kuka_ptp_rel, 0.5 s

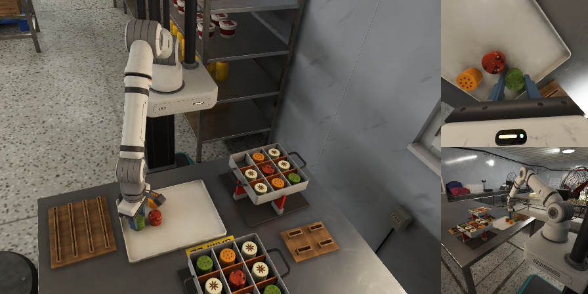R joints 22 55 83 0 43 -73, 640 -238 39, 0 0 -100, 78 -63 0, 41. Torso joints 539. Base. Camera 1299 -291 933, -67 32 -67, 36 93 8

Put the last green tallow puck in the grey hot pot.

PTP_REL {A1 -0.01, A2 0.06, A3 -0.17, A4 -0.02, A5 0.15, A6 0.03}
GRIP(29.5)
